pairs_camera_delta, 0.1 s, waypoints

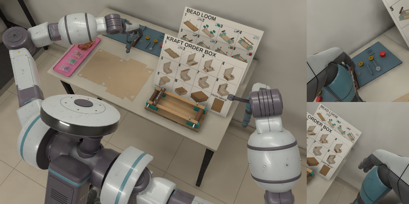R 374 24 1074, 4 53 85, 47 -76 45, 119, tips 21 -14 152, 30 130 154, 6 130 155. L -108 -344 1605, 5 52 85, -48 76 -43, 84, tips 21 13 152, 22 -129 153, 8 -54 93. Base. Camera 2068, -5 -53 -85

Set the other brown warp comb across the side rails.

R: position x=+1 y=+0 z=+1 rotation rx=-0.1 ry=+0.3 rz=-0.2 thumb thumb_x=+0 thumb_y=+0 thumb_z=+0 index index_x=+0 index_y=+0 index_z=+0 | L: position x=+8 y=-47 z=+60 rotation rx=+1.1 ry=+0.9 rz=-0.7 grip=+1 thumb thumb_x=+0 thumb_y=+0 thumb_z=+0 index index_x=+0 index_y=+0 index_z=+1 middle middle_x=+0 middle_y=+0 middle_z=-1 | base forward=-1 left=-1 turn_left=+0.0
